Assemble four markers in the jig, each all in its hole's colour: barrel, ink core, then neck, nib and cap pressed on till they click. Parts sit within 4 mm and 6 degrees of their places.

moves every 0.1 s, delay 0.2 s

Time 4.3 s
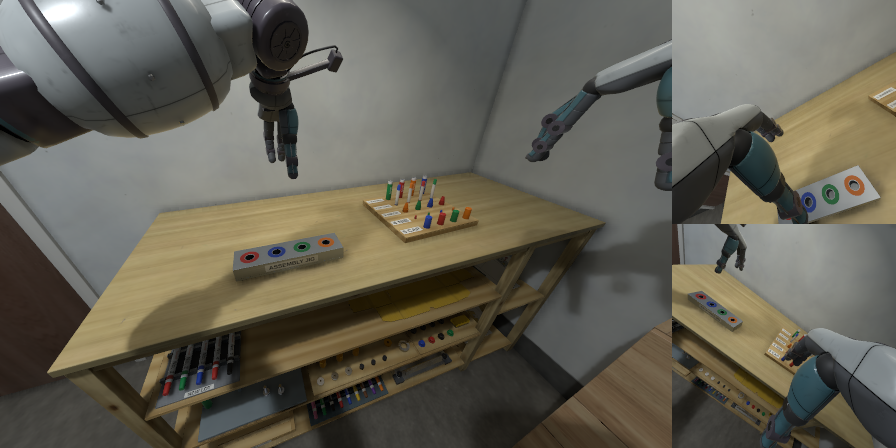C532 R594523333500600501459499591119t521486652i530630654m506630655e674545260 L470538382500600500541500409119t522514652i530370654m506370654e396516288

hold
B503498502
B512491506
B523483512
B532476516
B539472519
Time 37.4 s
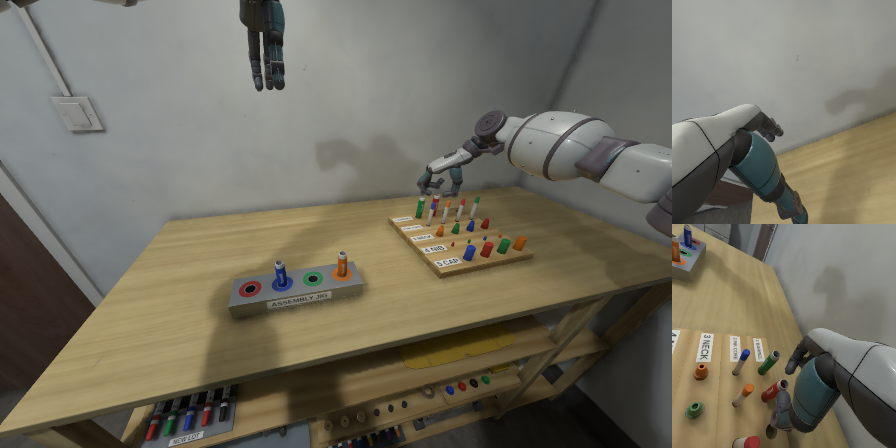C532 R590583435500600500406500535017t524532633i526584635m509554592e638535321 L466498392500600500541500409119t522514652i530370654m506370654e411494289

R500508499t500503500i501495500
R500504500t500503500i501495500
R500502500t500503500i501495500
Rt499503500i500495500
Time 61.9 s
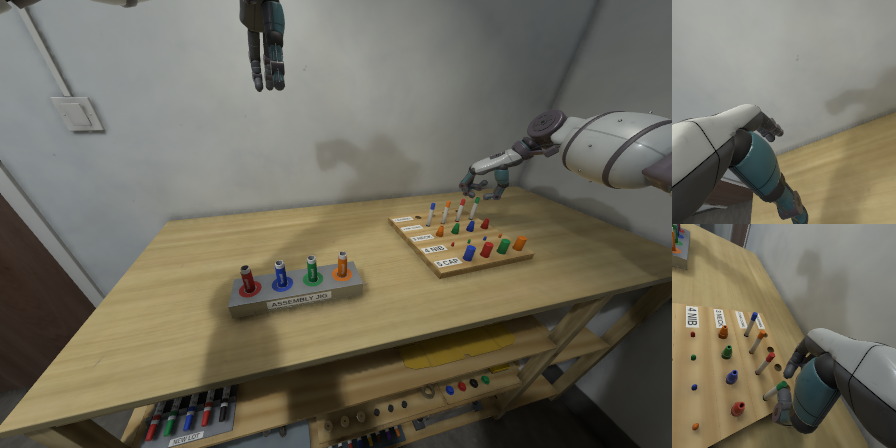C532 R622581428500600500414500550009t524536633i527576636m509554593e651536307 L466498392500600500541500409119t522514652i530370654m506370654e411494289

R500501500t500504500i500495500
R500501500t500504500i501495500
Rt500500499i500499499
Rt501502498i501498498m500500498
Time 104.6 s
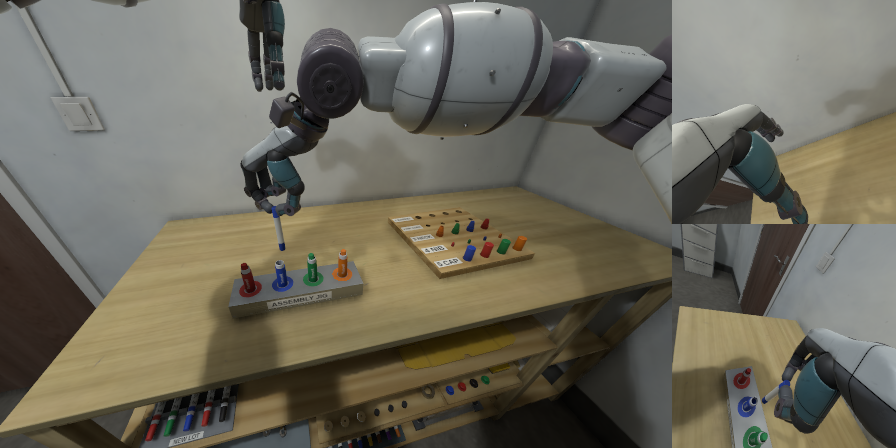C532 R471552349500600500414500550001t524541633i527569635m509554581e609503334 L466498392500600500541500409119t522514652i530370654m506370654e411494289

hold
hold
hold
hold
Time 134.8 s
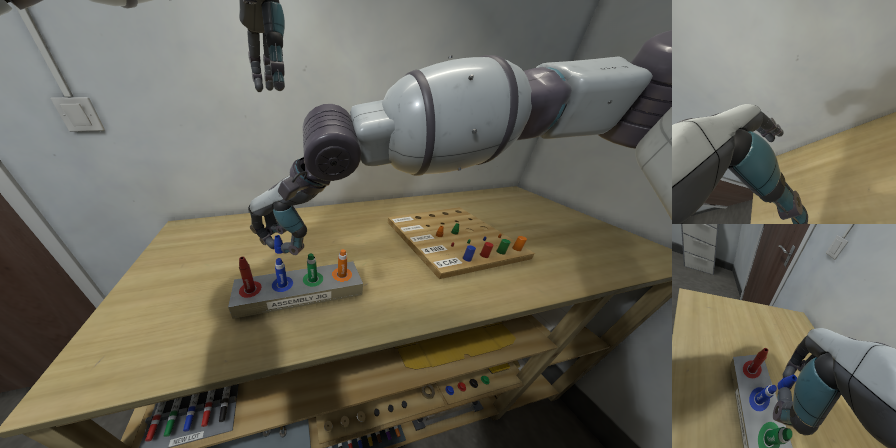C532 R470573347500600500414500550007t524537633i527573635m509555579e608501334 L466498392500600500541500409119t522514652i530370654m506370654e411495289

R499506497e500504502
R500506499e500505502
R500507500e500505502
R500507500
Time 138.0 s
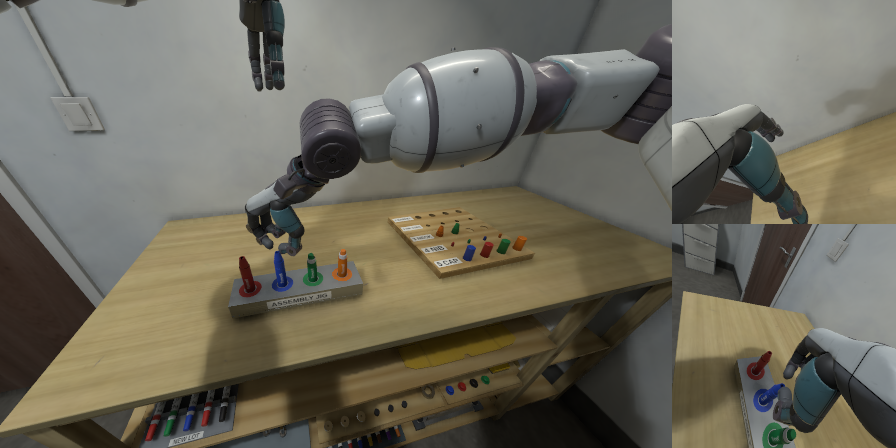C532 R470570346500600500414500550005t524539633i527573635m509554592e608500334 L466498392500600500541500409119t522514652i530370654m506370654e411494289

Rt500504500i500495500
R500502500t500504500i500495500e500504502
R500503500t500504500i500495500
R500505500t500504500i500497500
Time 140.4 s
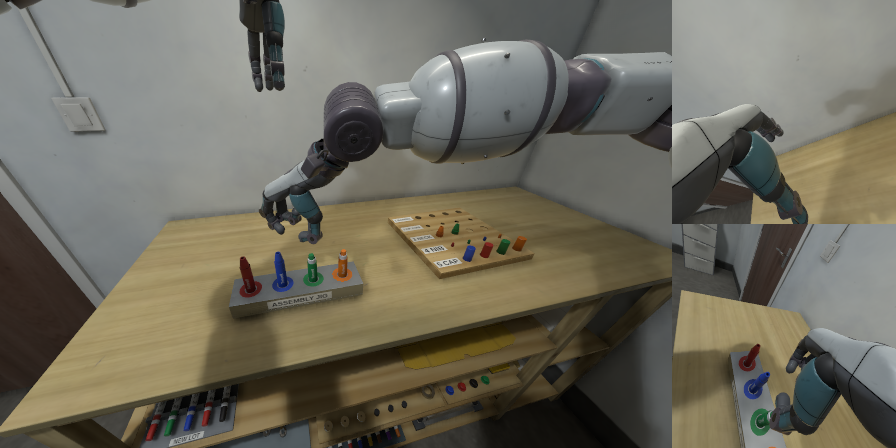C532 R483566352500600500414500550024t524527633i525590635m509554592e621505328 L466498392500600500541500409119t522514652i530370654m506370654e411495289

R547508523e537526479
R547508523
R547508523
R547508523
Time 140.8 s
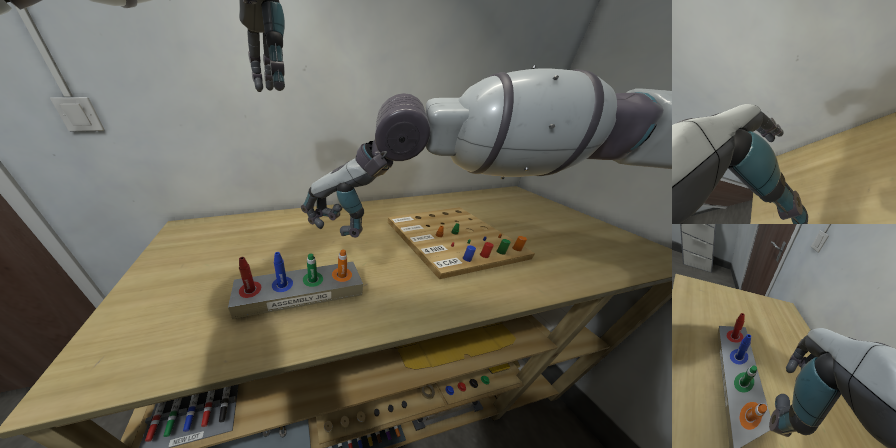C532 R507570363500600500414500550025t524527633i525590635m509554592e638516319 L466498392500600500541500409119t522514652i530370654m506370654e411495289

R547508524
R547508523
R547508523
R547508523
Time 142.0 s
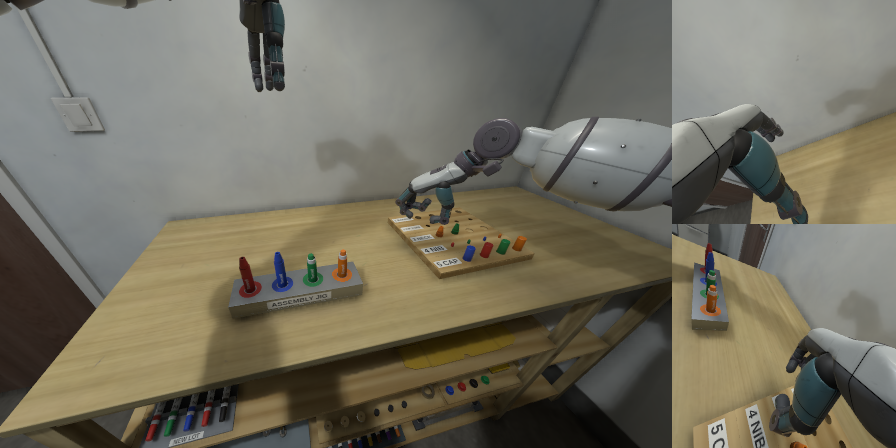C532 R566580392500600500414500550025t524527633i525590635m509554593e660539294 L466498392500600500541500409119t522514652i530370654m506370654e411495289

R547508524
R546508523
R544510521
R539513519
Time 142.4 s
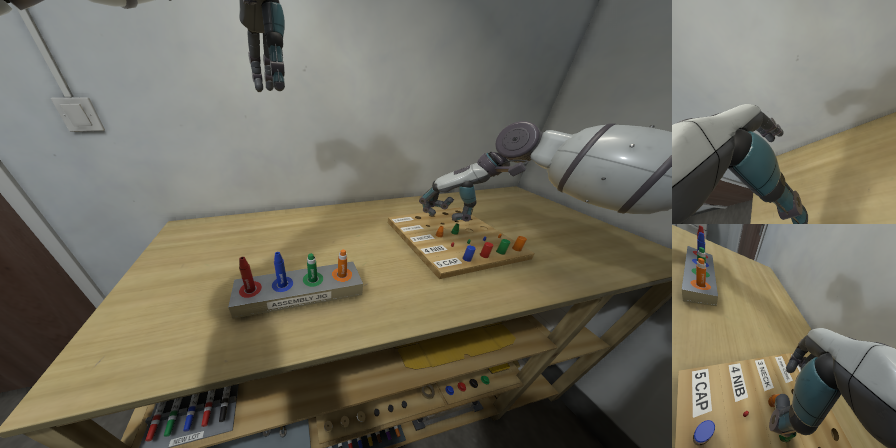C532 R586583402499600500414500550025t524527633i525590635m509554593e661540292 L466498392500600500541500409119t522514652i530370654m506370654e411495289

R526515513
R512515506
R504512502
R501507500
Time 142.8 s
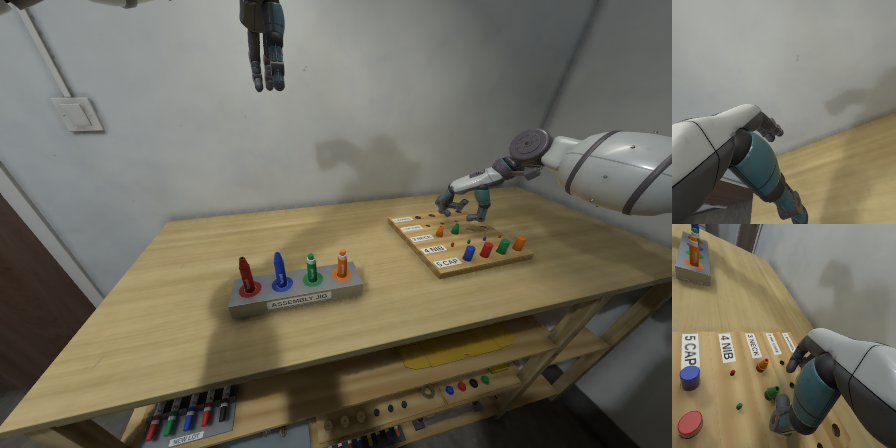C532 R598589408500600499414500550025t524527633i525590635m509554593e661541293 L466498392500600500541500409119t522514652i530370654m506370654e410495289

R500503500
hold
hold
hold
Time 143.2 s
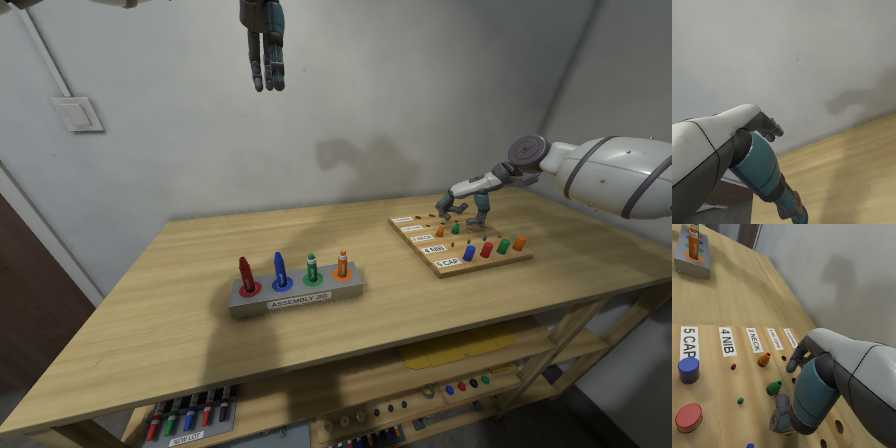C532 R599591408500600500414500550025t524527633i525590635m509554593e661541293 L466498392500600500541500409119t522514652i530370654m506370654e411495289

hold
R499502499t500503500i501496500
R499505498t500505500i501495500
R498510497i501495500
R498513497t500503500i500495500
R498514498i500495500
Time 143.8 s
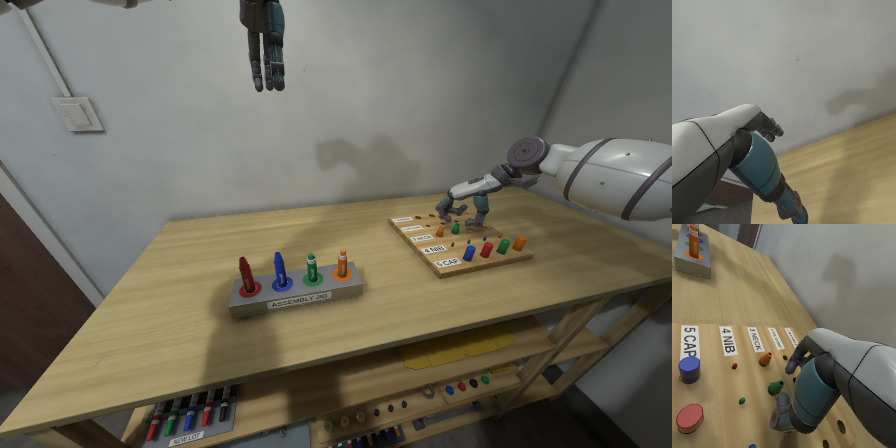C532 R598593407500600500414500550019t524531633i526585635m509554593e661541292 L466498392500600500541500409119t522514652i530370654m506370654e411495289

R499514498t500502500i501495500
R500511499t500503500i501495500
R500508499t500503500i501495500
R500504500t500503500i500495500
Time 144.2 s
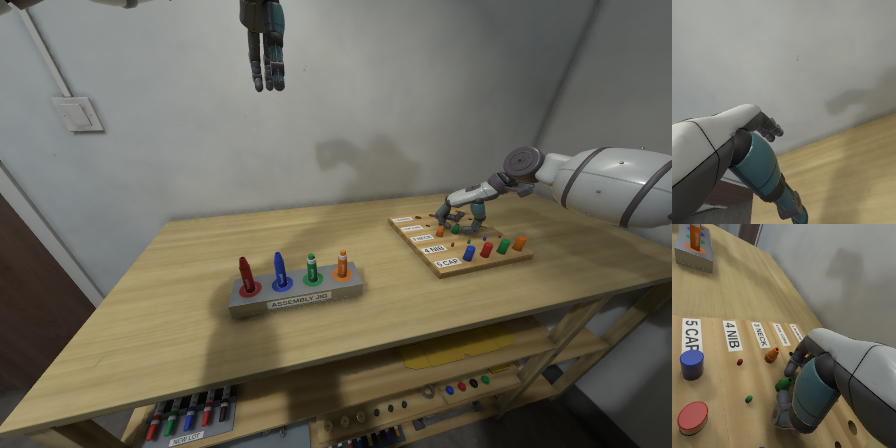C532 R598599406500600500414500550012t524534633i527578635m509554593e662542292 L466498392500600500541500409119t522514652i530370654m506370654e411495289

R500502500t500503500i500495500
Rt499504500i500495500
Rt500500499i500499500
Rt500502498i500498498m500500498
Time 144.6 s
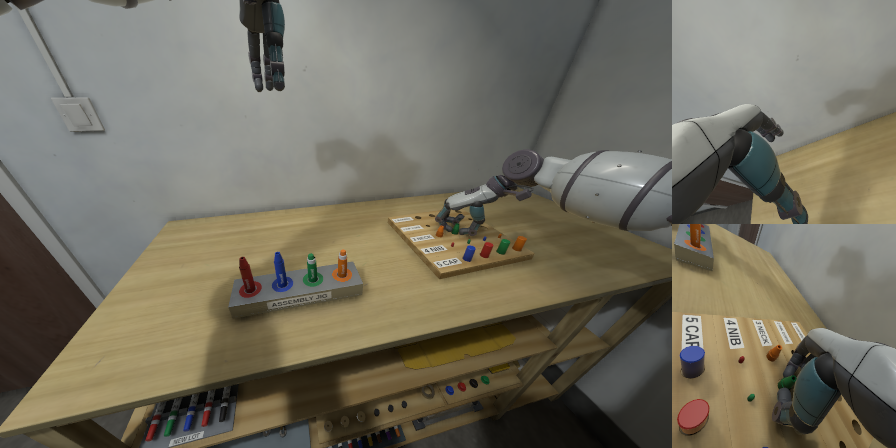C532 R598600406500600500414500550007t524536634i527574635m509554593e662542292 L466498392500600500541500409119t522514652i530370654m506370654e411495289

Rt501503498m500499496
hold
Rt501504499i501496499m500500496
Rm500500496
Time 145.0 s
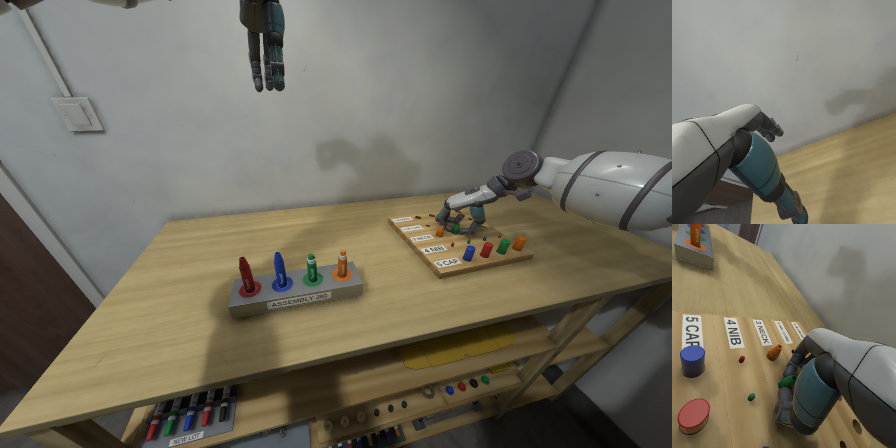C532 R598600406500600500414500550006t524537633i527574634m509554589e662542292 L466498392500600500541500409119t522514652i530370654m506370654e411495289

Rm500500496
R500499500m500500496
R500494500
R499487500m500500496
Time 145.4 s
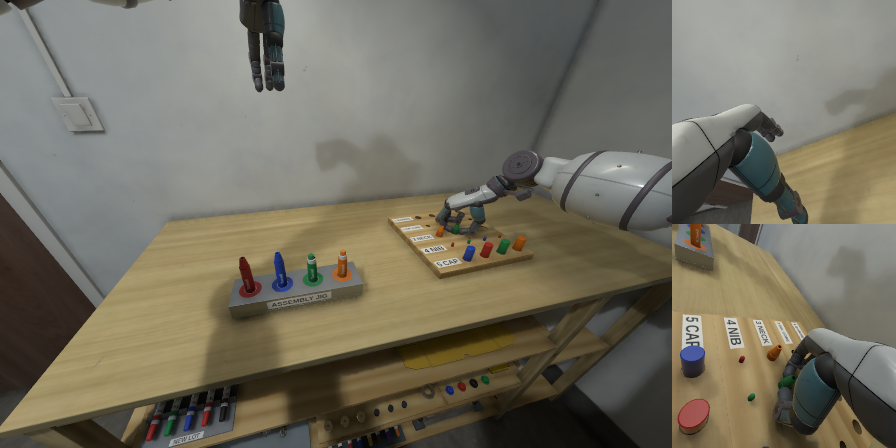C532 R598600406500600500414500550006t524537633i527573635m509554584e662542292 L466498392500600500541500409119t522514652i530370654m506370654e411495289

R493476497
R484467492
R472467486m500502498
R462473481
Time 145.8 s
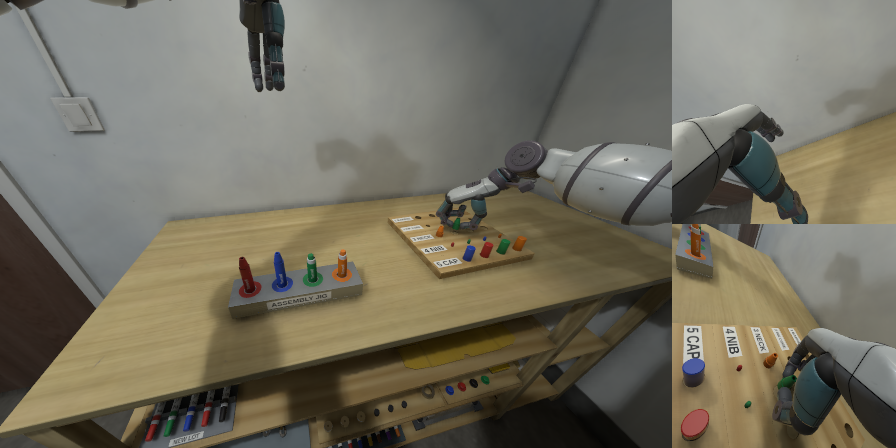C532 R594590405500600500414500550006t524537633i527573635m509554580e662542291 L466498392500600500541500409119t522514652i530370654m506370654e411495289

R454480478
R451487477
R451491477
R451491476
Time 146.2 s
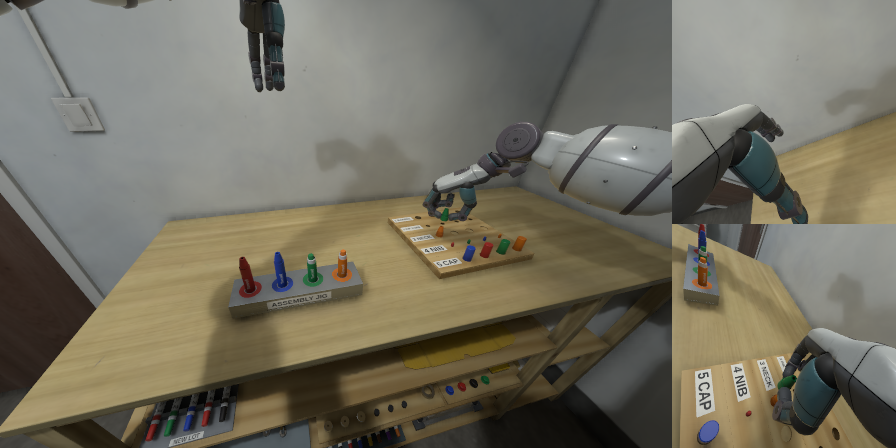C532 R576581396501600500414501551007t524537633i527573635m509556579e661540292 L466498392500600500541500409119t522514652i530370654m506370654e411495289

R451491476
R452491476
R451491476e492487513
R451492476e489485515
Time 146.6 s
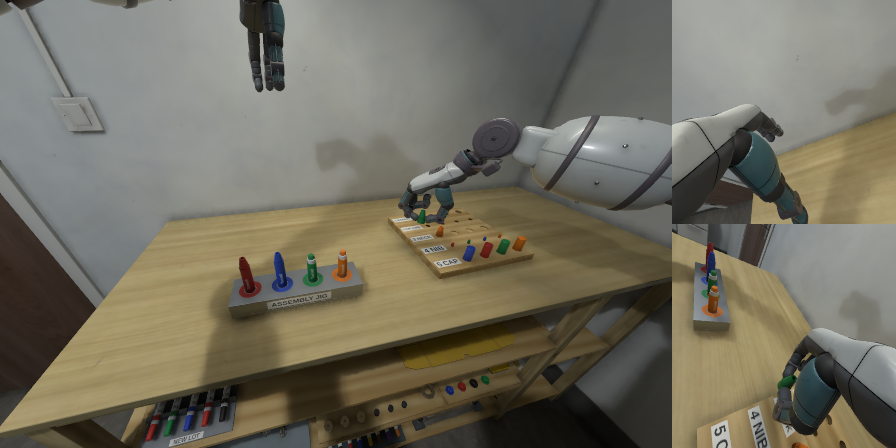C532 R555577386501600500414501551007t524537633i527573635m509556579e659535297 L466498392500600499541500409119t522514652i530370654m506370654e411495289

R451492476e488483516
R451490476
R451491476
R452491476
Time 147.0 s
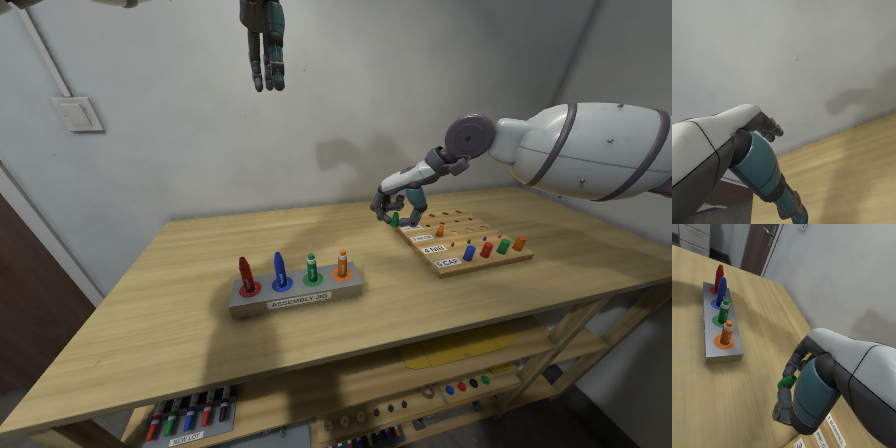C532 R530573374501600500414501551007t524537633i527573635m509556579e653527304 L466498392500600499542500409119t522514652i530370654m506370654e411495289

R452491477
R451491476e474475522
R451492476
R452493476
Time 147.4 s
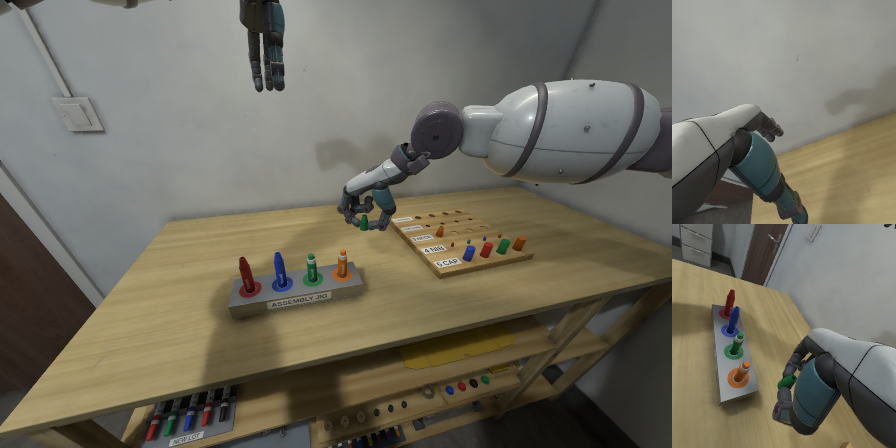C532 R509569364501600500414501551007t524537633i527573635m509556579e642515314 L466498392500600499542500409119t522514652i530370654m506370654e411495289

R455494478
R460497480
R472505487e479489513
R485511493500499501500
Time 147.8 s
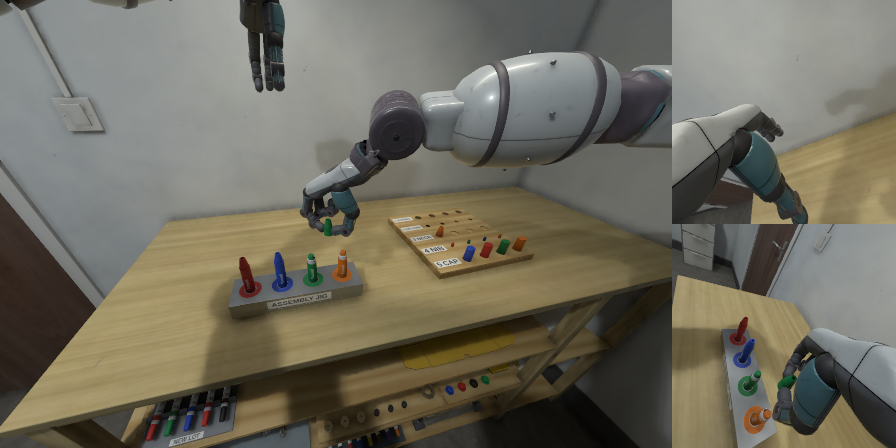C532 R492567355501600500414501551007t524537633i527573635m509556579e628503322 L466498392500600499542500409119t522514652i530370654m506370654e411495289

R495512497
R500507499
R501503500
hold
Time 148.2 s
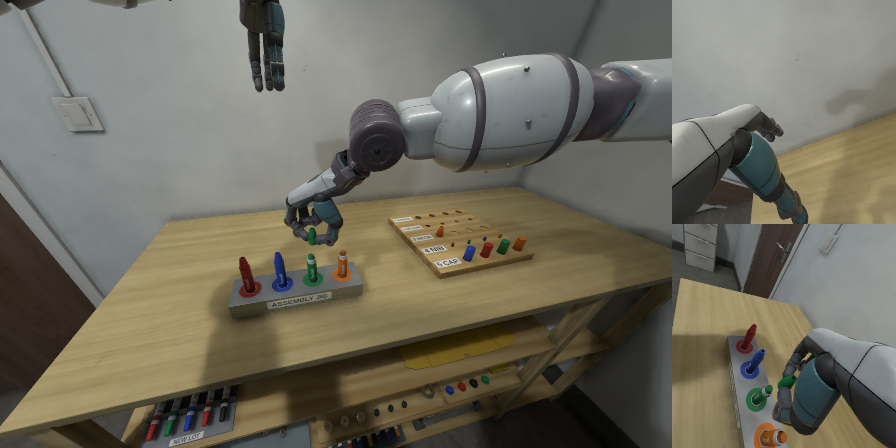C532 R488572353500600500413500550007t524537633i527573635m509556579e624503325 L466498392500600500541500409119t522514652i530370654m506370654e411495289

hold
hold
hold
hold
hold
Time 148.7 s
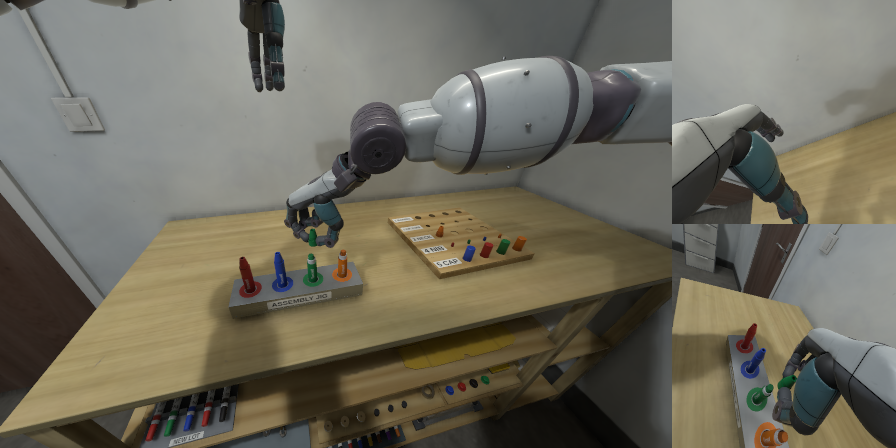C532 R488572353500600500413500550007t524537633i527573635m509556579e624503325 L466498392500600500541500409119t522514652i530370654m506370654e411495289

R499502497
R498504495
R497506494
R497507494
R498507495
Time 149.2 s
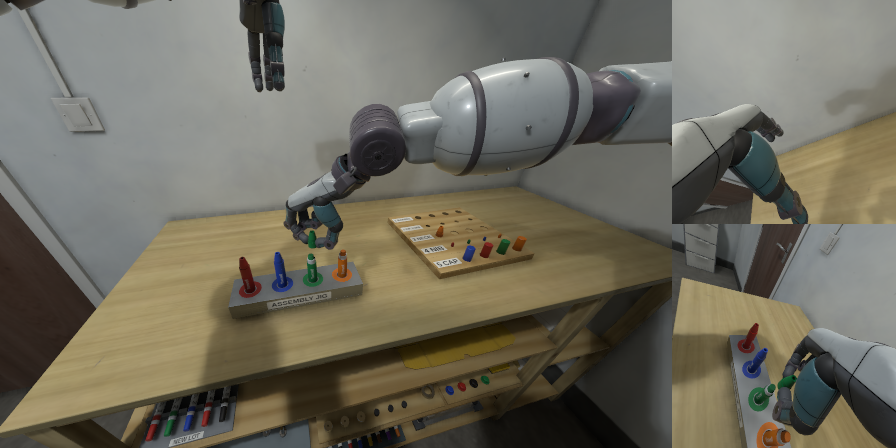C532 R487573352500600500413500550007t524537633i527573635m509556579e624503325 L466498392500600500541500409119t522514652i530370654m506370654e411495289

R499507496
R499506498
R500506500
R500508500
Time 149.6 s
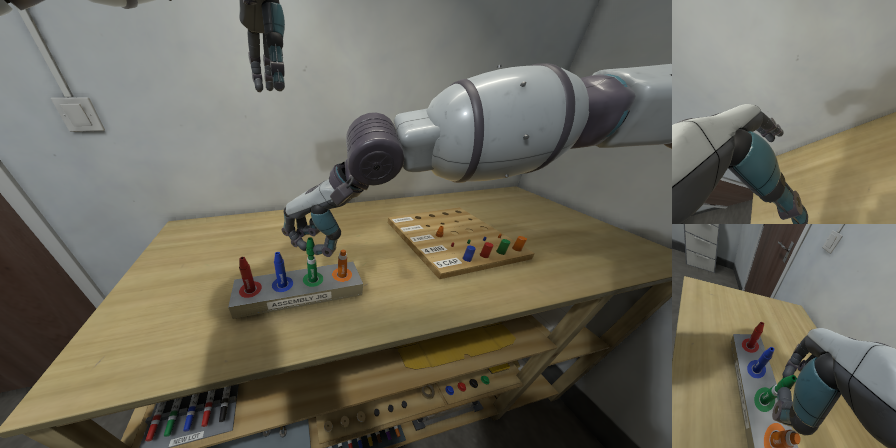C532 R487576350500600500413500550007t524537633i527573635m509556579e623503326 L466498392500600500541500409119t522514652i530370654m506370654e411495289

R500509500
R500508500
R500506500
hold
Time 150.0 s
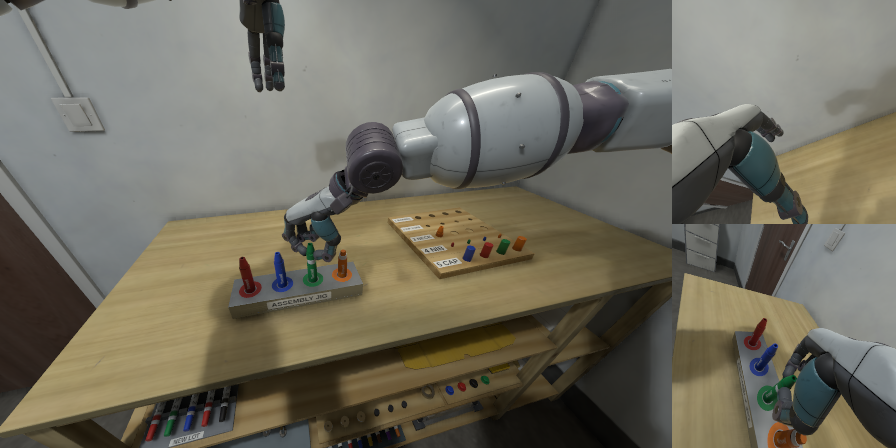C532 R487579350500600500413500550007t524537633i527573635m509556579e623504326 L466498392500600500541500409119t522514652i530370654m506370654e411495289

hold
hold
R500501500t501502499i500498499
R500502500t500501500i500499500
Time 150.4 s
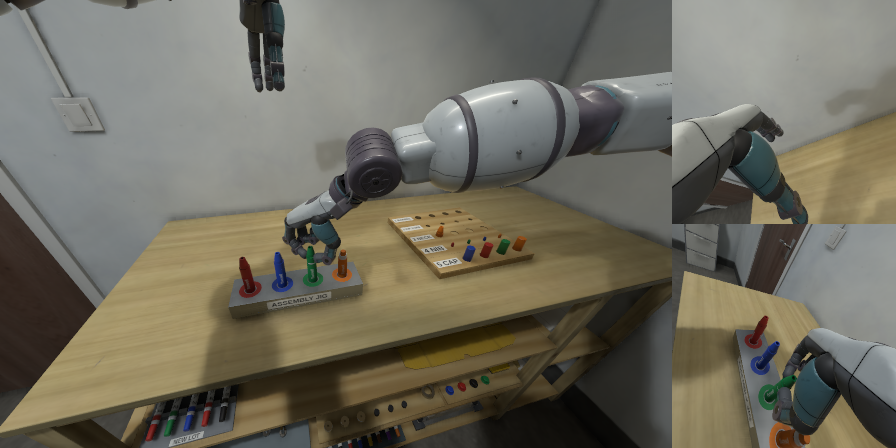C532 R487580350500600500413500550007t524537633i527573635m509556579e623504327 L466498392500600500541500409119t522514652i530370654m506370654e411495289

Rt500499500i500501500
hold
Rt500498500i500501500
R500499500i500501500
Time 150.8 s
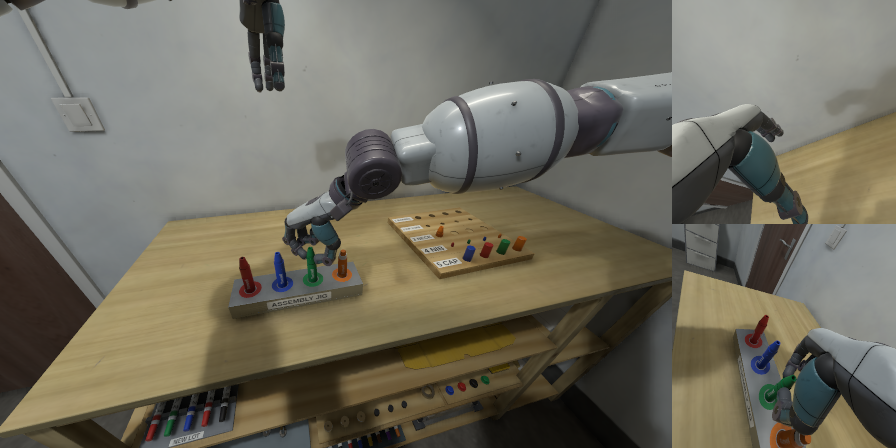C532 R487581350500600500413500550009t525536633i527575635m509556579e622504327 L466498392500600500541500409119t522514652i530370654m506370654e411495289

R500494500t500495500i500506499m500500501
R500489500i499508500m500499506
R500491500t500498500i499506500m500498509
Rt500502500m500498509
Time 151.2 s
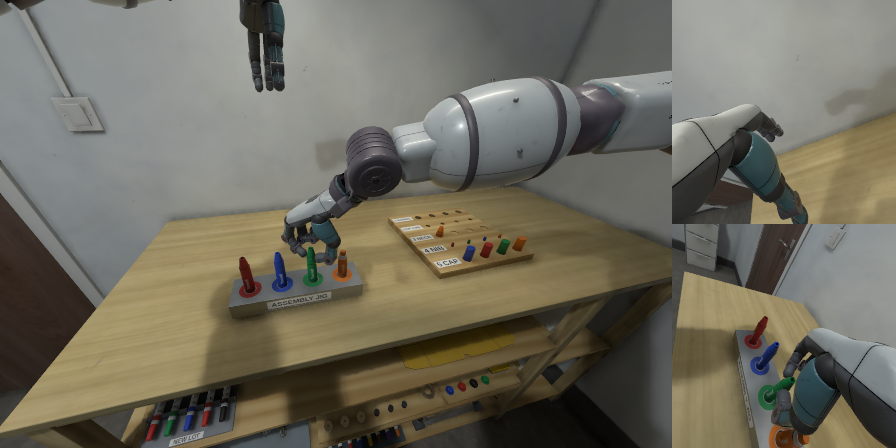C532 R487578350500600500413500550016t525531633i527580635m509555581e623504326 L466498392500600500541500409119t522514652i530370654m506370654e411495289

Rm500500507
Rm500501505
R500499500t500501500i500499500
R500491500t500505500i500495500e501500499
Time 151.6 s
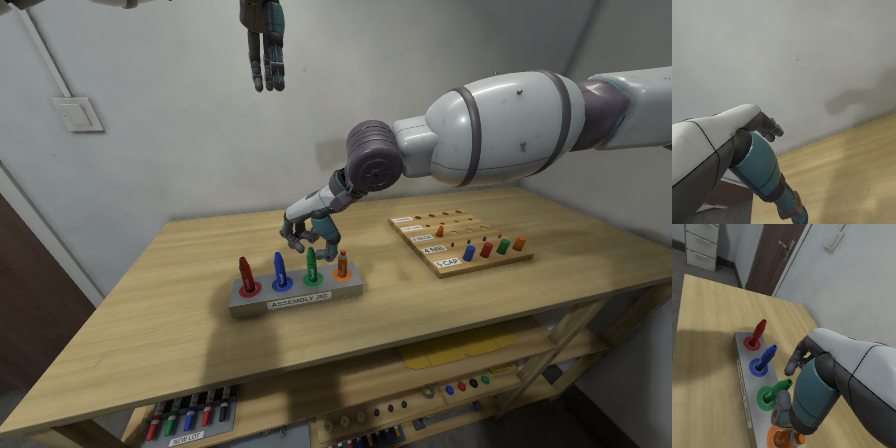C532 R487578350500600500413500550015t524533633i526583635m509554591e623503326 L466498392500600500541500409119t522514652i530370654m506370654e411495289

R500482500e503497497
R500483500i500495500e501496497
R500489500i501495500
R500495500t500501500i501495500
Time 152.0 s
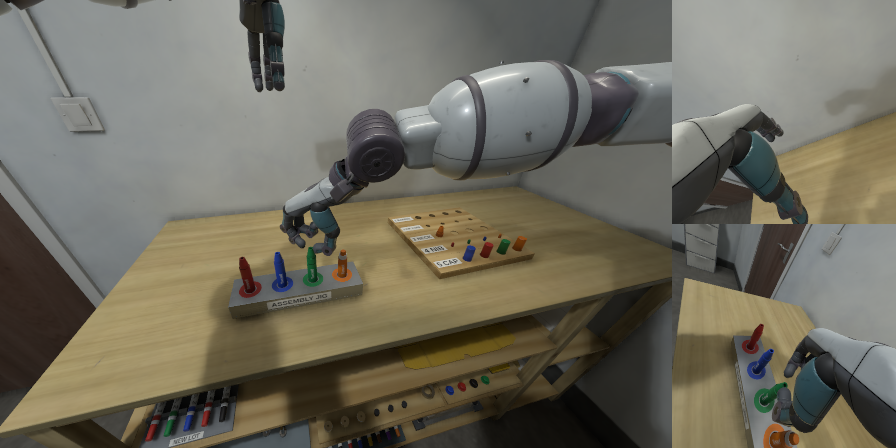C532 R487572350500600500413500550007t525538633i526577635m509555592e623502325 L466498392500600500541500409119t522514652i530370654m506370654e411494289

R500497500t500502500i501495500
R500499500t499503500i500495500
R500500500t499504500i500495500
R500502500t500504500i501495500
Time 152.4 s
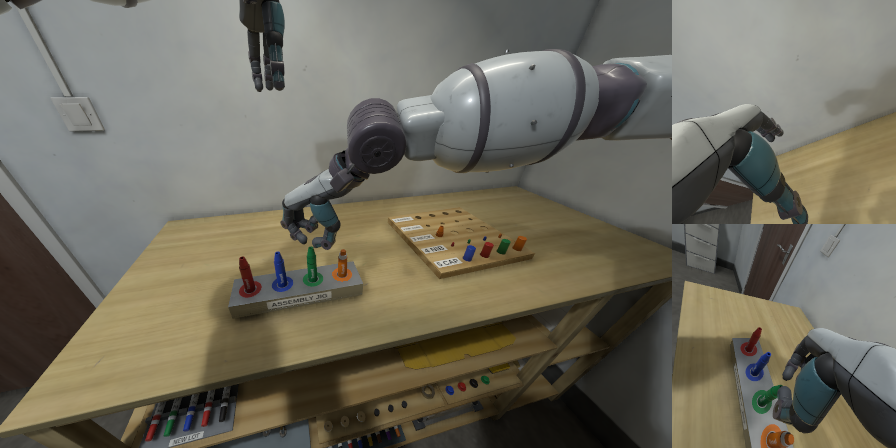C532 R487570350500600500413500550003t524540633i527571635m509555592e624501325 L466498392500600500541500409119t522514652i530370654m506370654e411494289

R500504500t500504500i500495500
R500506500t500504500i500497500
R500507500t500504500
R500508500t500505500
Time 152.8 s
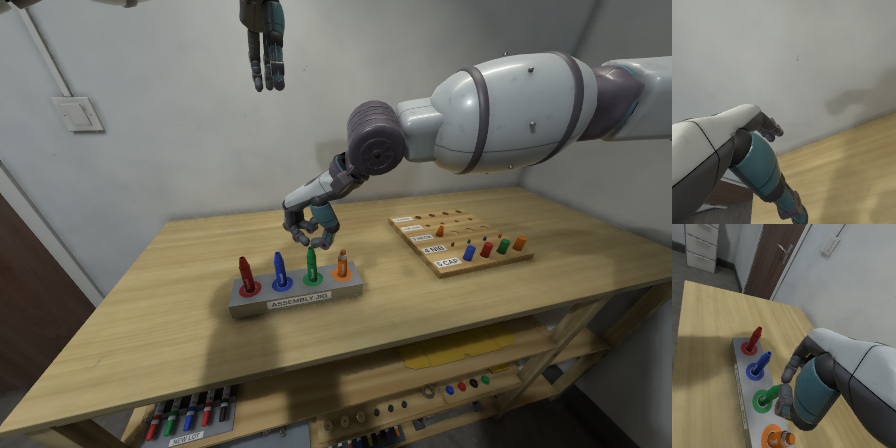C532 R487572350500600500413500550000t524545633i528565635m509555592e623502325 L466498392500600500541500409119t522514652i530370654m506370654e411494289

R500509500t500505500
R500510500t500504500
R501512500t501500500
R501513500t501502499i500497499m500500498
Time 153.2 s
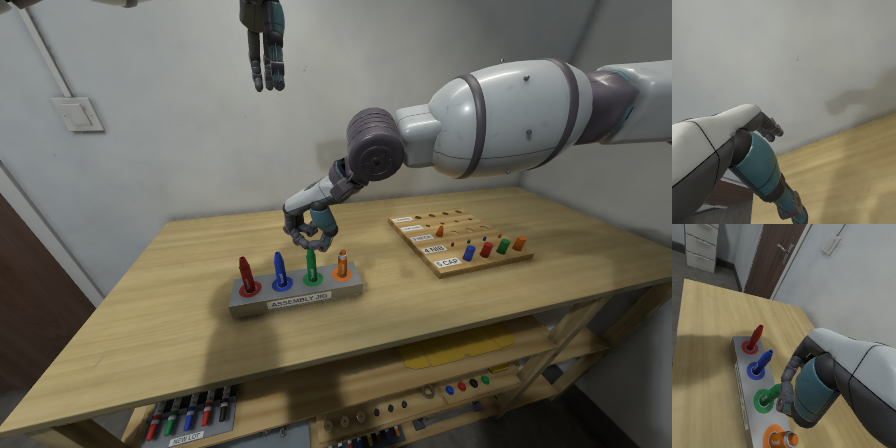C532 R486573350499600500413499550000t523549633i528566635m509555592e623502326 L466498392500600500541500409119t522514652i530370654m506370654e411495289

R501514501t501504498i501494498m500499496
Rt501505498
Rm500500496
Rm500500496
